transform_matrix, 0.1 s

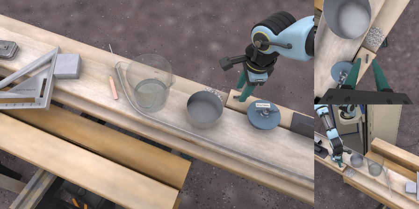R 676 -269 946, -1 0 -100, 94 -35 -1, 34. Camera 425 82 1599, 42 -15 -90, -37 -93 -2
matrix: 0.347 0.938 -0.007 0.676 0.938 -0.347 0.001 -0.269 -0.001 -0.007 -1.000 0.946; gripper: 0.034

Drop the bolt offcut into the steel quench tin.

matrix: 0.347 0.938 -0.008 0.676 0.938 -0.347 0.001 -0.270 -0.001 -0.008 -1.000 0.943; gripper: 0.031
